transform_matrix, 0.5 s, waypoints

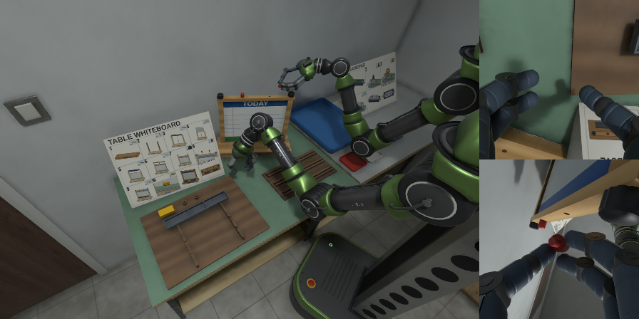R 650 -175 346, 53 72 -45, -85 38 -37, 4, tips 0 -12 145, 12 14 147, -12 4 145. L 627 145 98, 3 3 -100, 43 90 4, 38, tips 0 28 146, 12 -27 147, -12 -27 147. Base. Camera 233 686 874, 41 -55 -73, -80 -61 1
right matrix: 0.094 -0.846 0.525 0.650 -0.580 0.383 0.719 -0.175 -0.809 -0.372 -0.454 0.346; gripper: 0.004; thumb: 0.000 -0.012 0.145; index: 0.012 0.014 0.147; middle: -0.012 0.004 0.145
left matrix: -0.902 0.430 0.033 0.627 0.431 0.902 0.033 0.145 -0.016 0.044 -0.999 0.098; gripper: 0.038; thumb: 0.000 0.028 0.146; index: 0.012 -0.027 0.147; middle: -0.012 -0.027 0.147
base: 0.000 0.000 0.000

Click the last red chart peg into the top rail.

right matrix: -0.034 -0.897 0.441 0.586 -0.439 0.410 0.800 -0.082 -0.898 -0.166 -0.408 0.284; gripper: 0.000; thumb: 0.000 -0.008 0.144; index: 0.012 0.005 0.144
left matrix: -0.969 0.246 0.003 0.663 0.246 0.969 0.006 0.153 -0.002 0.007 -1.000 0.078; gripper: 0.037
base: 0.000 0.001 0.000
